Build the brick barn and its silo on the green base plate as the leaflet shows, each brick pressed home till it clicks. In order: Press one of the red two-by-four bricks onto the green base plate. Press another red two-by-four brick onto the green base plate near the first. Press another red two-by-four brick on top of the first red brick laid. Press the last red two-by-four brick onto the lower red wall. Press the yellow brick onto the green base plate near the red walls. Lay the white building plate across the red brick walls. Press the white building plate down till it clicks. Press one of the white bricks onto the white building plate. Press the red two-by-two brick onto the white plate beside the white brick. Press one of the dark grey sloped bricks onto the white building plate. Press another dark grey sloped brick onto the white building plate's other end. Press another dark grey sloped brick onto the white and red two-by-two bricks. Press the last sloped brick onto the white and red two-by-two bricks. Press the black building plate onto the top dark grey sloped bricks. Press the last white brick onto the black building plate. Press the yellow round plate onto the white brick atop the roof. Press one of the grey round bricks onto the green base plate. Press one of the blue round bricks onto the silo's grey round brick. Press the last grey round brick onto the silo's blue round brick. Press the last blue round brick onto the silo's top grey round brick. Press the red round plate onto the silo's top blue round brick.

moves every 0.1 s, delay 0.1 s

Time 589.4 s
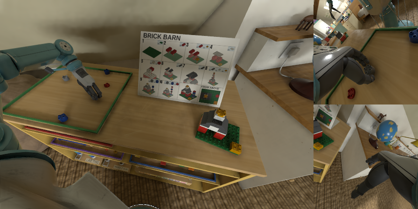C549 R614564247500600500553500585096t515488623i521606624m504606625e615545160 L419607360500600500415500552038t515480624i524427625m506427625e390542309 E532549

Lt500497500i500505500m500504500
Lt500497500i500505500m500504500
Lt500497500i500505500m500504500
Lt499497500i500505500m500504500
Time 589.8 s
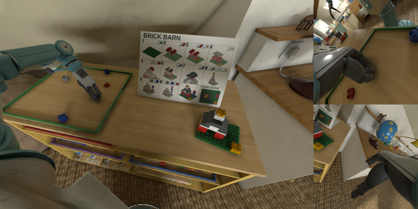C549 R614564247500600500553500585096t515488623i521606624m504606625e615545160 L419607360500600500415500552029t516477624i524433625m506431625e390542309 E532549

Lt499500501i500501500m500504501
Lt500501500m500504500
Lt501489498i499506499m500503499
L500499500t502479494i498511497m500507496
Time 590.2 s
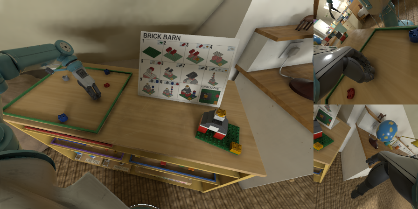C549 R614564247500600500553500585096t515488623i521606624m504606625e615545160 L419607360500600500415500552028t515477625i524434626m506435626e390542309 E532549

L500490500t501485497i499507498m500504498
L503480499t501484496i499508497m500506497
L516475495500498500500t502482495i499510497m500507497
L532474490500495500500t502480494m499508497
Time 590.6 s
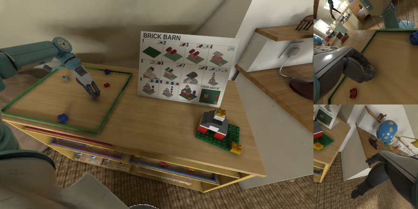C549 R614564247500600500553500585096t515488623i521606624m504606625e615545160 L420602360500600500415500552024t515475624i524436625m506434625e389541308 E532549

L546475485500490500500t502479494i498511497m499509497
L556477482500485500500t502478493i498512496m499510496
L561480480500482500500t503475493i498514496m500512496
L563481479500481499500t503473491i497515495m500513495
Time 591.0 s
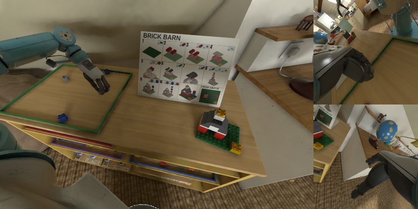C549 R614564247500600500553500585096t515488623i521606624m504606625e615545160 L441591353499600500407499537023t515474624i524436625m506435625e386538304 E532549

L563482479500481499500t503471490i497516495
L564483479500481499500
L564484480500481499500
L564484480500482498500e521502523
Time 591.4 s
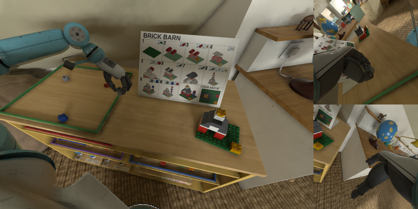C549 R614564247500600500553500585096t515488623i521606624m504606625e615545160 L467584344499600501401498510023t515474624i524436626m506435625e389539308 E532549

L564485479500482498500
L564485479500481499500
L564485479499481499500
L564486479499481499500
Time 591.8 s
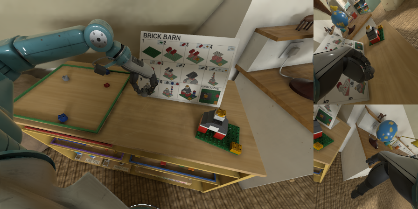C549 R614564247500600500553500585096t515488623i521606624m504606625e615545160 L495577335499600501401499483023t515474624i524436626m506435625e404539322 E532549

L564487479500481499500
L564489479500480499500e571491526
L564491479500480499500e576489519
L564493479500481499500e580489510
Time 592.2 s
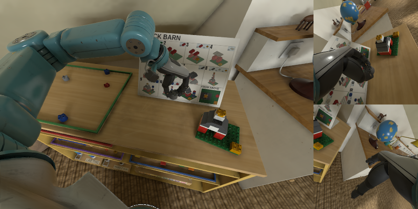C549 R614564247500600500553500585096t515488623i521606624m504606625e615545160 L522572327500600500410500456023t515474624i524436626m506435625e434536333 E532549

L565498479500481500500e582492501
L565501478500481500500e580493492
L564508478500482499500e577497483
L563514479500482499500e573502475
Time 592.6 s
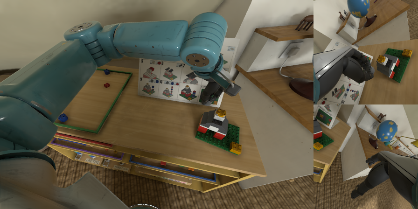C549 R614564247500600500553500585096t515488623i521606624m504606625e615545160 L550572318499600500425499433023t515474624i524436626m506435625e469533330 E532549

L559525480500481500500e567509469
L553535482500482500500e560515465
L540545487500484499500e545522468
L528550491500486499500t505471489e531526472
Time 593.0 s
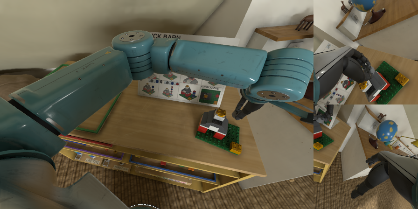C549 R614564247500600500553500585096t515488623i521606624m504606625e615545160 L574583310499600500445499416023t515474624i524436626m506435625e494539316 E532549

L516546495500491499500e518525481
L507540498500496499500e508521490
L501531500500498500500e502517496
L500520500e500515497
